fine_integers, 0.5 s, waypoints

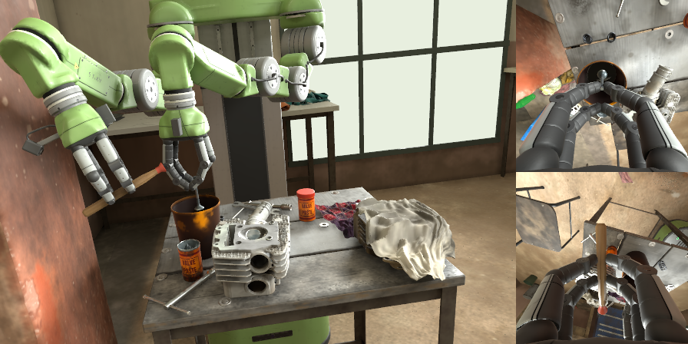R 685 -275 196, 11 35 -93, -96 -21 -19, 7, tips 18 -12 146, 18 11 146, -18 11 145, -18 -12 145. L 564 -162 159, 0 1 -100, 23 97 1, 0, tips 19 7 146, 18 -8 146, -18 -6 146, -18 4 146. Base. Camera 1329 -97 398, -95 9 -29, 12 99 -9
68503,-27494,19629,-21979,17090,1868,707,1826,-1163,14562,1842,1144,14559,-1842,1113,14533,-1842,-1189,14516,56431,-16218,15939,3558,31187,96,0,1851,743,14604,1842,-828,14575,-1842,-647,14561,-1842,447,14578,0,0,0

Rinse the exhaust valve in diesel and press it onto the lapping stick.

68490,-27511,19632,-21989,17097,1856,0,1798,1343,13067,1942,-2460,12254,-1842,-2384,12255,-1742,2307,12425,56416,-16182,15055,3550,31166,76,0,1852,-166,14197,1842,736,13804,-1842,652,13960,-1842,-943,13883,-2,5,4
